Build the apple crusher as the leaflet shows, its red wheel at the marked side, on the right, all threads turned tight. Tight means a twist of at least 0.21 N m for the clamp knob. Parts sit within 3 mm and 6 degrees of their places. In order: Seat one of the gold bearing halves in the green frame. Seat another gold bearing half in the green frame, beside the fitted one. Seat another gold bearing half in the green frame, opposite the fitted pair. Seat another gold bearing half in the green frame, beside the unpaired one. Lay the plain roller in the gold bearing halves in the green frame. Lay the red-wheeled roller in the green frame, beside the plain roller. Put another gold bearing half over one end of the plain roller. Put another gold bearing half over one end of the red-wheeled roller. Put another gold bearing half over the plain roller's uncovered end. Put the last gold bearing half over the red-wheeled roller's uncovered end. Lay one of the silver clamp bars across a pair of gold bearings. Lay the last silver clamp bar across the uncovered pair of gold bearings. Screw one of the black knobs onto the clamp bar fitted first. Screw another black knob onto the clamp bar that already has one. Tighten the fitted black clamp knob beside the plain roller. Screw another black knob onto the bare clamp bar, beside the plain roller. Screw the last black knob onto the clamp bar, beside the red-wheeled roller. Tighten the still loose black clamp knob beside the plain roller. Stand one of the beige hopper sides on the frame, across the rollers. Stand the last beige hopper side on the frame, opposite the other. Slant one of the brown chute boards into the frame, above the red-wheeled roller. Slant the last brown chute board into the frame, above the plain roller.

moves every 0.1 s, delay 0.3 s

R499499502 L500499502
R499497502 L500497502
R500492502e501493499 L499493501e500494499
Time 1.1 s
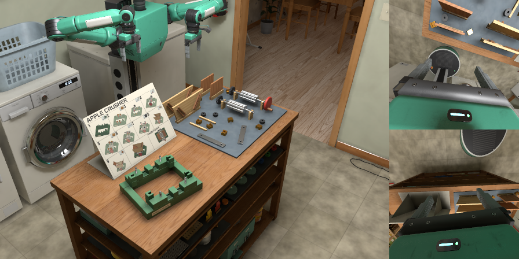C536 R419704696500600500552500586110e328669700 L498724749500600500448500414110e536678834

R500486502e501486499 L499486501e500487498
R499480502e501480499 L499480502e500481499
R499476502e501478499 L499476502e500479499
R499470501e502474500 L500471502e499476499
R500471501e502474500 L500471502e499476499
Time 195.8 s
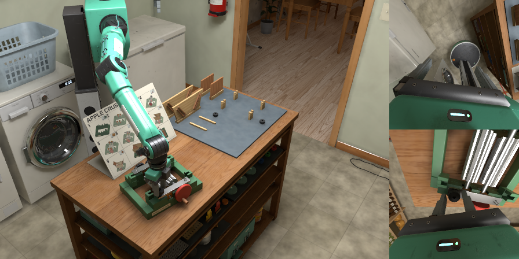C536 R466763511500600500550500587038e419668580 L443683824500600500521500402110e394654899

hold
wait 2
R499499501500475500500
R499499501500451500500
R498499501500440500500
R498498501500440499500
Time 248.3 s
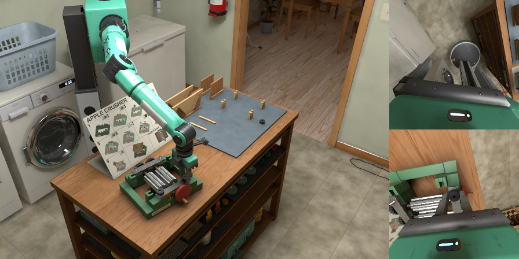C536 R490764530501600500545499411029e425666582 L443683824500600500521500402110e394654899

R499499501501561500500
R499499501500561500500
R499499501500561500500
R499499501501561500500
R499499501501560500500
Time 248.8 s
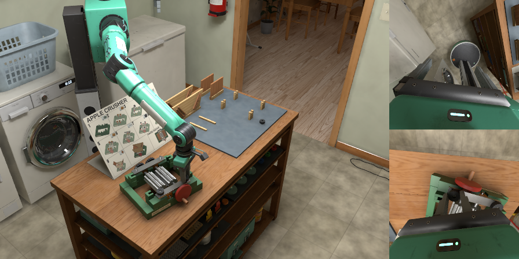C536 R490764530501600500441500420029e425666582 L443683824500600500521500402110e394654899

R499499501500561500500
R499499501500561500500e499505500 Le501499500
R499499501500561500500
R499499501500563500500
R499499501501563500500
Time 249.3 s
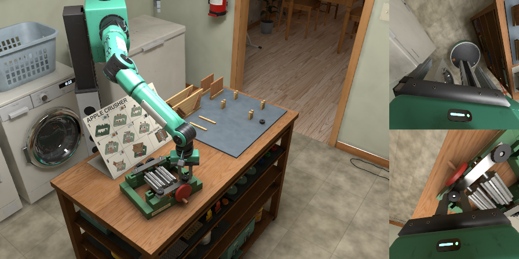C536 R491764530500600500401500514029e425666582 L443683824500600500522500402110e394654899

R499499501501561500500
R499499501500561500500
R499499501500561501500
R499499501501557500510
R499499501501536500509
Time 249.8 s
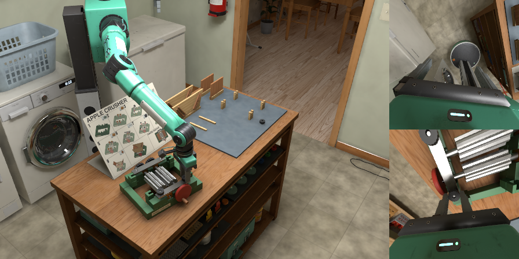C536 R491764530501600499470501595029e425666582 L443683824500600500521500402110e394654899

R499498500500514500500
hold
hold
hold
R499499501500475500500
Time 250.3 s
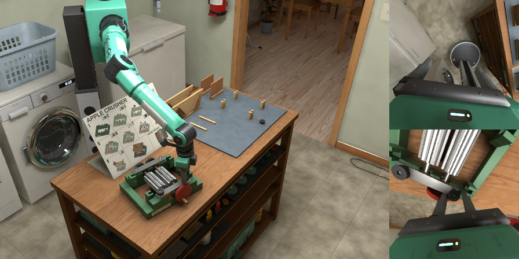C536 R491764530500600500525500597038e425667582 L443683824500600500521500402110e394654899

R499499501500451500500
R499499501500440500500
R498498501500439499500
R498498501500438499500
R498498501500439500500
R499499501500440500500
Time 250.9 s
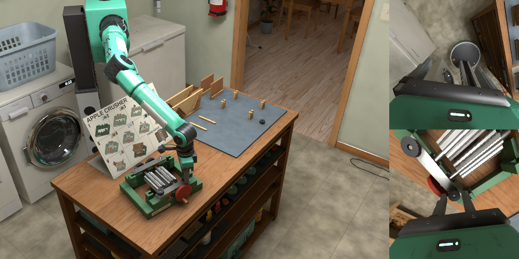C536 R491764530500600500459500591038e425666582 L443683824500600500521500402110e394654899

R499499501500439500500
R499499501499440499500
R499498501499439499500
R498498500500438499500
R498498500500439500500
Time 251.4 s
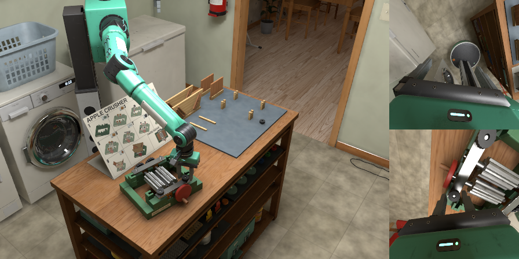C536 R491764530500600500400500505038e425666582 L443683824500600500521500402110e394654899

R499499501500440500500
R499499501500439500500
R499498501500439499500
R498498501500440499500
R498498501500440500500
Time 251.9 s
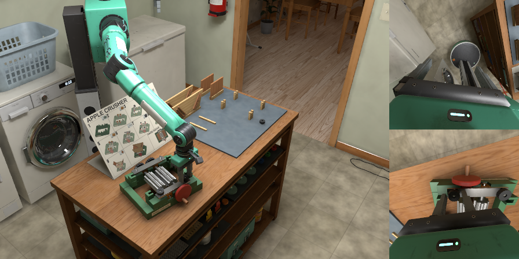C536 R491764530500600500451500413038e425666582 L443683824500600500521500402110e394654899

R499499500500439500500
R499499500500439499500
R499499501500439499500e498503499 Le501499500
R498498501500439500500 Le503503500
R499498502500438500500
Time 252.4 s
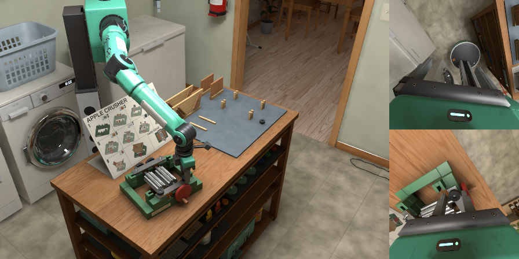C536 R491764530500600500555500417038e425666582 L443683824500600500521500402110e394654899

R498499501499439500500
R499499501500439499500
R499498500500439500500
R499498500500443500479
R499499501500464500500
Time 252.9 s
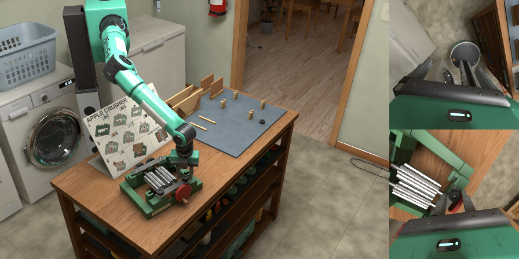C536 R490764530500600500599500512038e425667581 L443683824500600500521500402110e394655899

R499499501500486500500
hold
R498499501500504500500
R498499501500525500500
R498499501500546500500
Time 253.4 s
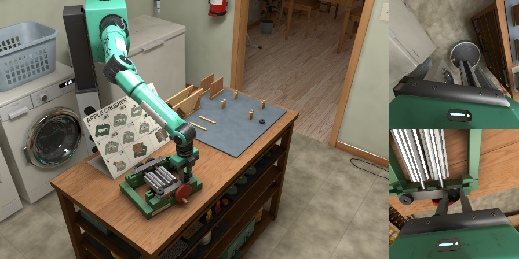C536 R490764530500600500571500570029e425667582 L443683824500600500521500402110e394655899

R498499501500557500500
R498499501500560500500
R498499501500560500500
R498499501500560500500
R498499501500559500500
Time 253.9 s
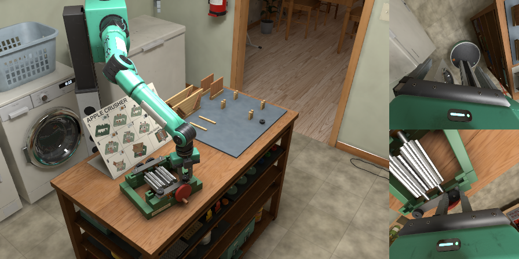C536 R490764530500600500599500512029e425666582 L443683824500600500522500402110e394655899

R498499501500555500500
R498499501500536500500
R498499501500514500500
hold
hold
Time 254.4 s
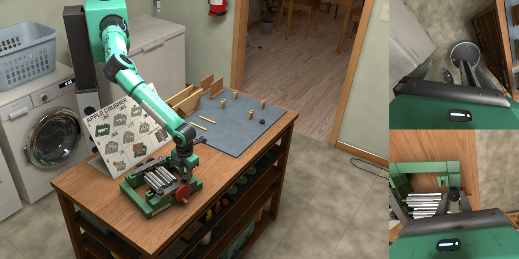C536 R491764530501600499562499422029e425666582 L443683824500600500521500402110e394655899

R498499501501524500500
R498499501501548500500
R498499501500559501500
R498499501500560501500
R498499501501560500500
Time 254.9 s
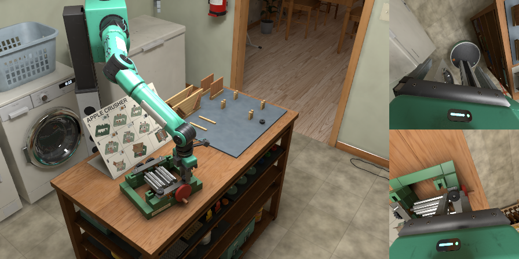C536 R491764530501600500538499407029e425666582 L443683824500600500521500402110e394655899

R498499501500560500500
R498499501500561500500
R498499501501561500500e499505500 Le501499500
R498499502501560500500
R498499502500561500500
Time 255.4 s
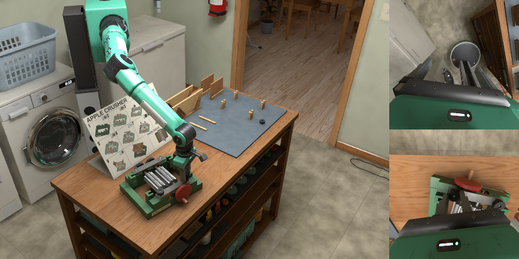C536 R491764530501600500435500424029e425666582 L443683824500600500521500402110e394655899

R498499502500561501500
R498499502501561500500
R498499502501560500500
R499498501500495500500
hold
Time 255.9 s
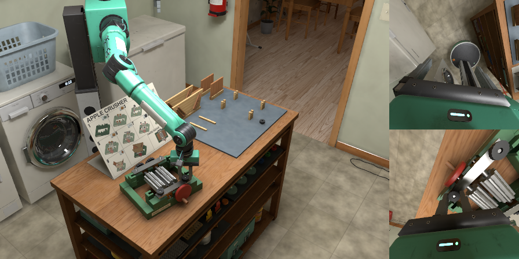C536 R491764530500600499402500522029e425666581 L443683824500600500521500402110e394654899

hold
hold
hold
R498498498499517500500
R498498498499531500500
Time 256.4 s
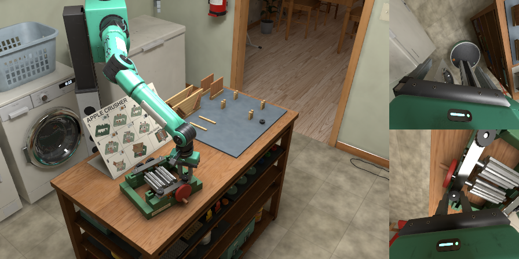C536 R491764530501600500404501528029e425666582 L443683824500600500521500402110e394654899

R497498498499525500500
hold
hold
R498498499
R498498499500503501500
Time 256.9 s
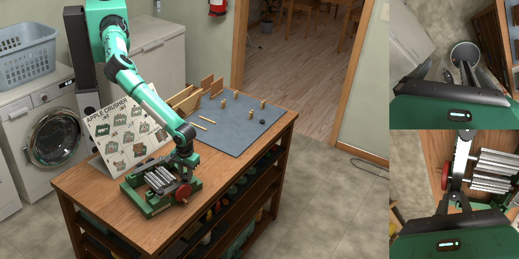C536 R491764530501600499416501554029e425666582 L443683824500600500522500402110e394654899

R498498499500512501500
R498498499499519500500
R498498499499515500500
hold
R498498499500503500500
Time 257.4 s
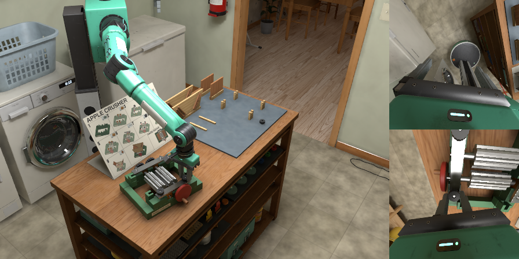C536 R491764530500600500424500565029e425666582 L443683824500600500521500402110e394654899

hold
hold
R499499501500500500500
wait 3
R498499500500500500510
R498499500500500500509
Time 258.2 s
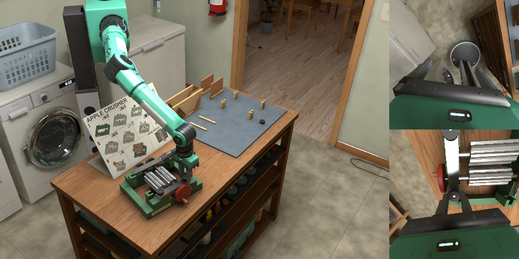C536 R490764530500600500428500569029e425667582 L443683824500600500521500402110e394654899

hold
hold
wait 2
R499488500
R498479499499498500500
R496477498499492500500
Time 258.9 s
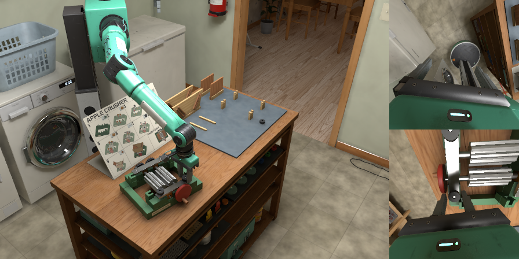C536 R490764530500600500428500569038e425667582 L443683824500600500521500402110e394654899

R494482498500483500500
R493489497501473500500
R492495494500464500500
R490499492500455500500
R488499492500449500503
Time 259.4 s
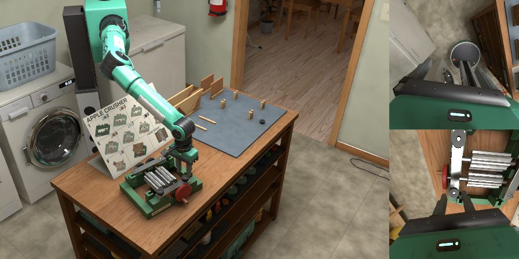C536 R489756529500600499414500551038e422662581 L443683824500600500521500402110e394654899

R487498492500446500500
R487498492500445500500
R487498492500446500500
R487498491500445500500
R488498491500445500500
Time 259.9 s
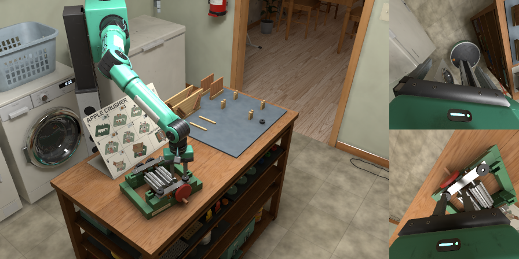C536 R483756524500600499407500463038e421661581 L443683824500600500521500402110e394654899

R488498492500445500500e497502499
R487498492500446500500e494503499
R487498492500445500500
R487498492500445500500
R488499492500445500500
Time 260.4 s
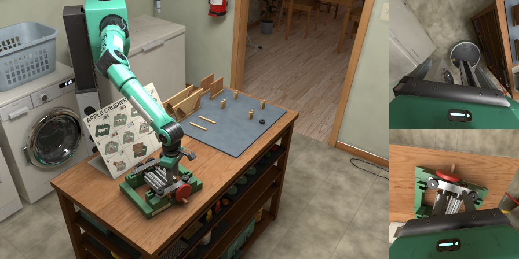C536 R477756519500600499480499402041e419661581 L443683824500600500521500402110e394654899

R488498491500445500500
R488498492500446500500
R487498492500446500500
R487499492500448500500
R489500493500454500500
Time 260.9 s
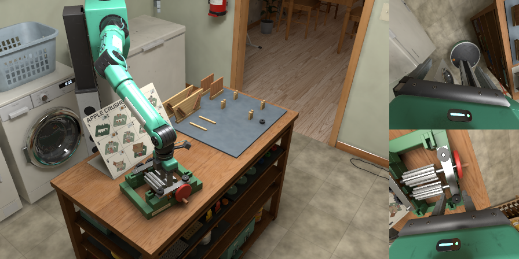C536 R471755514500600499571499430041e417661580 L443683824500600500521500402110e394654899

R492501495500462500500
R493508496500473501500
R495514498500482500500
R497517499500491500500
R498514500
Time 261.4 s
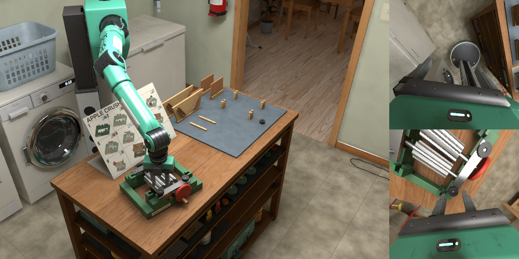C536 R467757511500600500600500497041e418663580 L443683824500600500521500402110e394654899

R498508501
R498502501
hold
hold
R500499501500494500497
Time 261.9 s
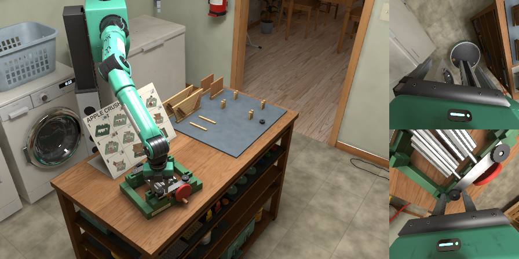C536 R466763510500600500600500505041e421666581 L443683824500600500521500402110e394654899

R500500501500490500477
R500500501500492500500
hold
hold
R499500501500503500500
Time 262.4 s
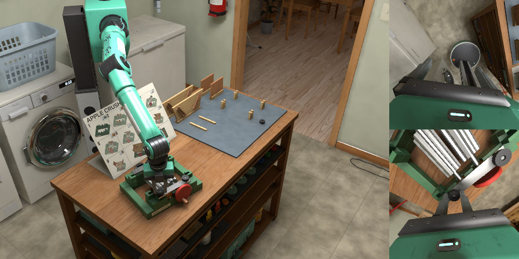C536 R466764511500600500599500515029e422666581 L443683824500600500521500402110e394654899

R499500501500521500500
R498500501500540500500
R498500501500551500500
R498500501499553500500
R498500501499554500500
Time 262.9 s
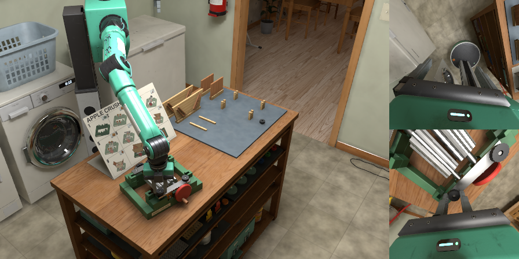C536 R466764511500600500599500487029e422666581 L443683824500600500521500402110e394654899

R498500501500553500500
R498500501500554499500
R498500501500554499500
R498500501500553500500
R498500501500550500500
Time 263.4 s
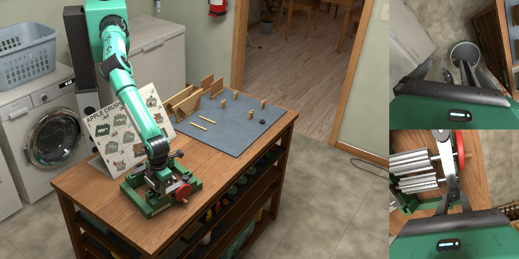C536 R467764511500600499547499412029e422666581 L443683824500600500522500402110e394654899

R498500501500533500500
hold
hold
hold
R498500501500524501500
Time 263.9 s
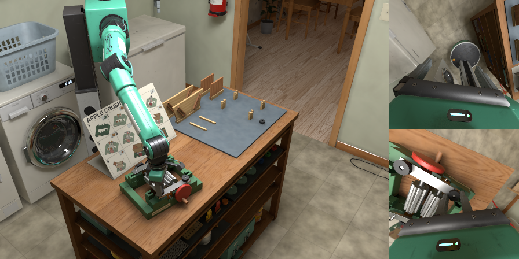C536 R467764510501600499483499401029e423665581 L443683824500600500521500402110e394654899

R498500501500548500500
R498500501500559500500
R498501501500561500500
R498501501500561500500
R498501501500560500500
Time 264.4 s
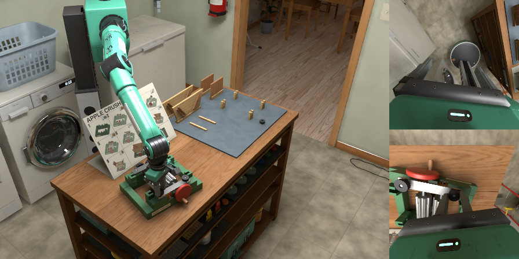C536 R467764510500600499435499424029e423665581 L443683824500600500521500402110e394654899

R498501501501560500500
R498501501501558500500
R498501501500545500500
R498501501500530500500
R498500501500522500500
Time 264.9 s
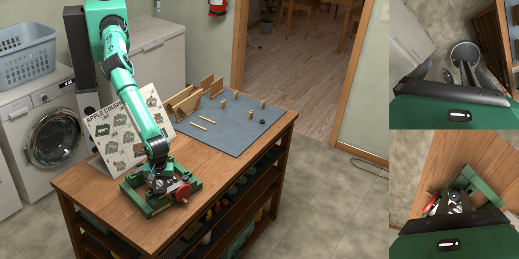C536 R467764511500600500402500519030e424665581 L443683824500600500521500402110e394654899

R498500501500521500500
R498500501500521501500
R498500501500521501500
R498500501500521500500
R498500501500521500500
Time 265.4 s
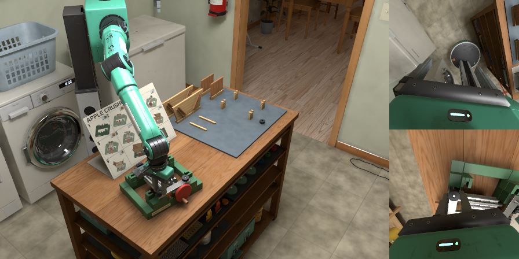C536 R467764511500600499420501559028e424665581 L443683824500600500521500402110e394654899

R497500501500521500500
R497500501500520500500
R499499501500495500500
hold
hold
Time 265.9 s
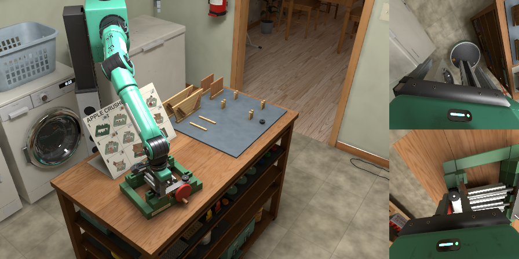C536 R467764511500600499445501584028e424665581 L443683824500600500522500402110e394654899

hold
hold
R498499501500516500500
R498499501500530500500
R497499501500525500500
hold
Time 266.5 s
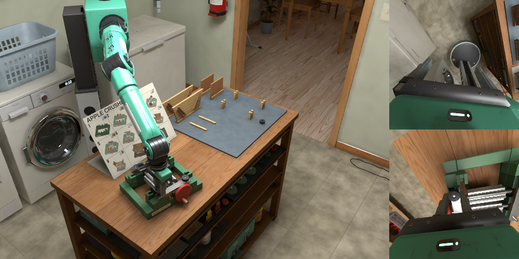C536 R467764511500600499438501578028e424665581 L443683824500600500521500402110e394654899

R498499501
hold
R498499501500501500510
R498499501500501500509
hold
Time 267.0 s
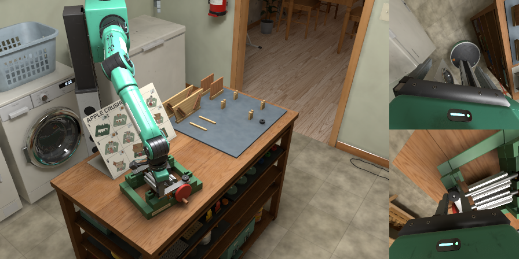C536 R467764511500600499461501592029e424665581 L443683824500600500522500402110e394654899

hold
hold
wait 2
R499489501
R501480503500499500500
R506478510500495500500
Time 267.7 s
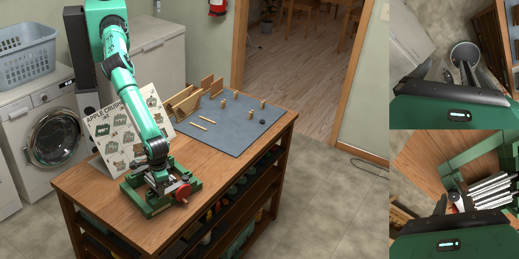C536 R466764511500600499462501592038e424665581 L443683824500600500521500402110e394654899

R512484518500491499500
R521492529500486499500
R529498537500482498500
R535502544499478498500
R538502548499476498500
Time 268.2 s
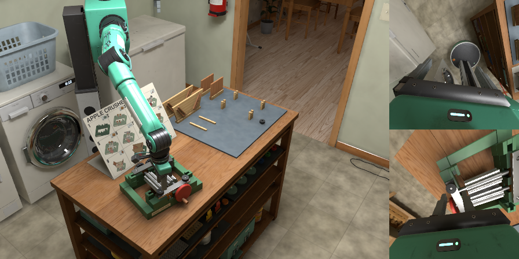C536 R470757515501600499454501589038e421656581 L443683824500600500521500402110e394654899

R539502551499476498500
R539502551499476498507e503508499
R539502550499476498500
R540502551499475498500
R539503551499475498500
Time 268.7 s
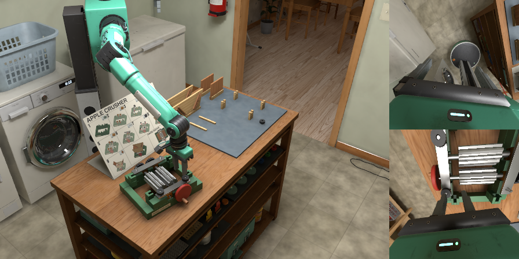C536 R490758539504600498423504563038e421654582 L443683824500600500521500402110e394654899

R539503551499475498500
R540502550498476498500
R540502550498476498500
R539503550498476498500
R539503550498475498500
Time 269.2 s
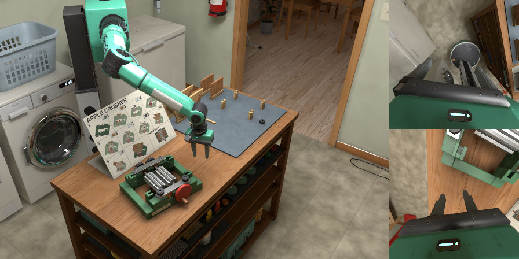C536 R511760565507600498403507522045e427665582 L443683824500600500521500402110e394654899

R539502551497475498500
R539502550497476498500
R539502550497476498500
R540503550497476498500
R540502550496476498500e538527526
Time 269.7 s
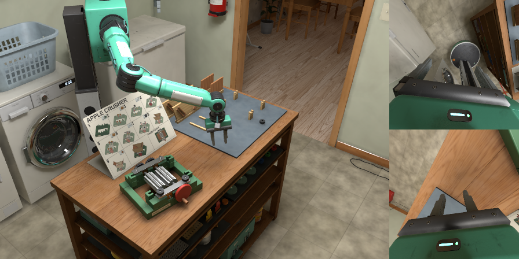C536 R533762591511599498403510478045e439683587 L443683824500600500521500402110e394654899

R539502550496476498500
R539502550496475498500
R538503550496475498500
R539502550496476498500
R539502550495477498500
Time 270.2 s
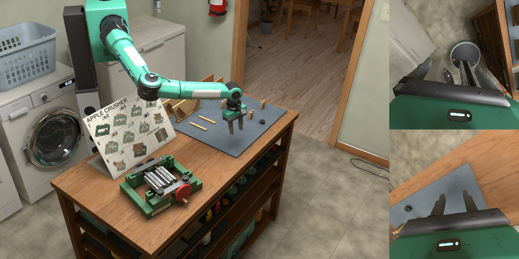C536 R554764616514599497422509438045e458697601 L443683824500600500521500402110e394654899

R540502551495476498500
R539502549495476498500
R537502546496477498500
R533503542496480498500
R525507532497485499500
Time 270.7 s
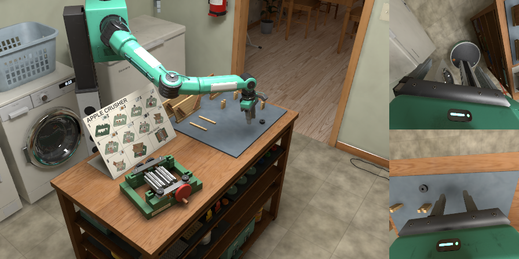C536 R576766643517598496457504410045e478703623 L443683824500600500521500402110e394654899

R517513522497489499500
R509516511498494499500
R502516505
R499510500
hold
